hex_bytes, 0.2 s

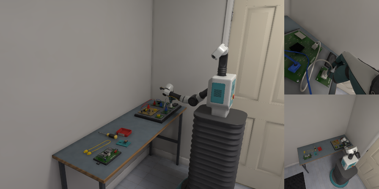R 328 789 2146, 2 100 0, 53 -1 85, 0, tips 15 38 124, 17 54 125, 6 44 71, -10 40 63, -22 39 57. Base. Camera 888, 0 31 95, 100 -1 0

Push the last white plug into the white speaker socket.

7E77E383F800800800FFB8008008008008008008007FE7E780080B7F37FD80E7EC800800800
